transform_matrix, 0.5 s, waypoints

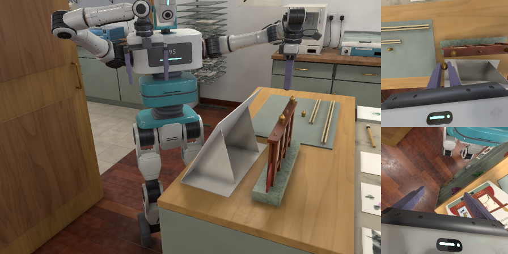R 346 -135 328, 0 0 -100, 0 100 0, 128. L 493 389 283, -1 -1 -100, 79 -61 0, 20. Base. Camera 1525 -301 663, -87 24 -42, 28 96 -3
right matrix: -1.000 0.000 0.002 0.346 0.000 1.000 0.001 -0.135 -0.002 0.001 -1.000 0.328; gripper: 0.128
left matrix: 0.610 0.793 -0.011 0.493 0.793 -0.610 -0.009 0.389 -0.014 -0.003 -1.000 0.283; gripper: 0.020
base: 0.000 0.000 0.000

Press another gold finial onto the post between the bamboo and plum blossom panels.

right matrix: -1.000 0.000 0.001 0.346 0.000 1.000 0.002 -0.135 -0.001 0.002 -1.000 0.327
left matrix: 0.613 0.790 -0.001 0.589 0.790 -0.613 -0.006 0.334 -0.006 0.003 -1.000 0.313; gripper: 0.000
